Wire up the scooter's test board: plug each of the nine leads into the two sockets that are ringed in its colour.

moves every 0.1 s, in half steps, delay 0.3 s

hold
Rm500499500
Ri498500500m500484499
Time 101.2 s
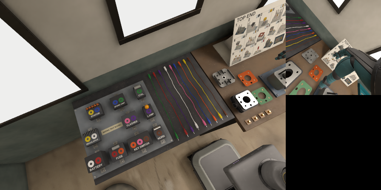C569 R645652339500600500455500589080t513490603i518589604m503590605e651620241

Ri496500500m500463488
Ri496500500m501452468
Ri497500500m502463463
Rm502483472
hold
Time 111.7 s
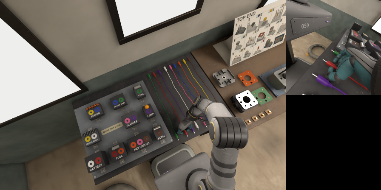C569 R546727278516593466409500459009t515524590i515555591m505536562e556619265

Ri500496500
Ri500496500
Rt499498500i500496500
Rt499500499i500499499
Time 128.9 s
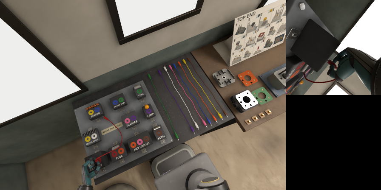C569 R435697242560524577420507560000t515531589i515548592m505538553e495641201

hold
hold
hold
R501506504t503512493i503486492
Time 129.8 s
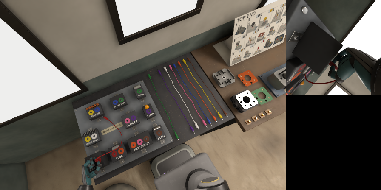C569 R434698242560525576420508560001t512529590i515549592m505538553e495642201

R490478492498502502500t500496500i499505500m500499504
R484466483493502505500t501496500m500500505
R481448475486502513500t502496501m500500505
R484434473480504520500t502499501m500500505
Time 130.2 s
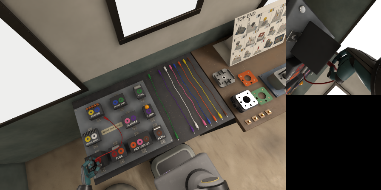C569 R433697242560524576420508560005t513527590i515552592m505538553e495642201

R495428476478510531500i500500499m500500504
R513434485478518541500t500501500m500499504
R535448501483528550500t500501500
R553464518489538557500
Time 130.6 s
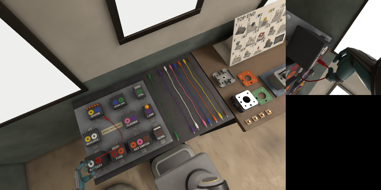C569 R430689238559535573421507560011t514523591i514555592m505537559e496640201

R565476540492546561500
R571484561494550562500
R571490582494552562500e543436540
R570492596494552562500
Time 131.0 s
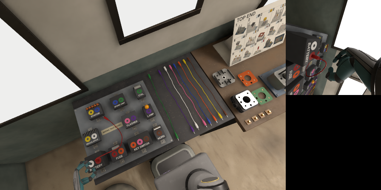C569 R435682238556557560431492572009t514524591i515555591m505536562e501629203

R565494612494552564500
R559494623494552564500
R549498633494552564500
R540500639494552564500
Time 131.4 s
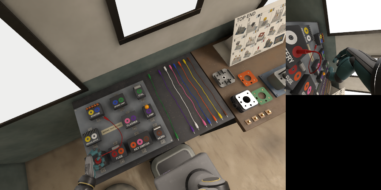C569 R446681250547577543460475588009t514524591i515555591m505536562e508618208

R530510643494552564500
R521520645496552564500
R510540641496552562500
R500562633496550562500
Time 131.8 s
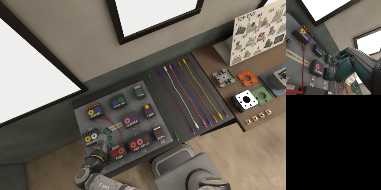C569 R453681270527592529497471596009t514524591i515555591m505536562e513612215

R491588620496548560500
R482608604496546560500
R476616584496542554500
R474614566497538547500
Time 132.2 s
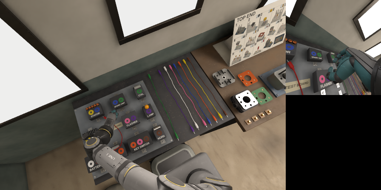C569 R453689292501597522534479592009t514524591i515555591m505536562e511614224

R478594545497528537500
R485568529497520527500
R493538516
R498518509
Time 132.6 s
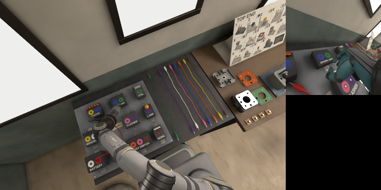C569 R448707306478595523558494581009t514524591i515555591m505536562e503626232

hold
hold
hold
hold
